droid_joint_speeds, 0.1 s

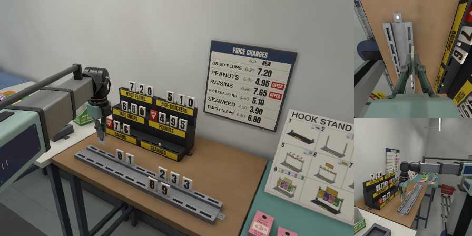R joints 66 87 122 121 0 -87 -65, 340 -639 99, 0 0 -100, -1 -100 0, 5. Torso joints 689. Base. Camera -296 -53 612, 41 -78 -46, -87 -49 5

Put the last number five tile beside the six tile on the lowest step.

[0.24, 0.02, 0.080, 0.080, 0.00, -0.02, -0.24, 1.00, 0.000, 0.000, 0.000, 0.00]
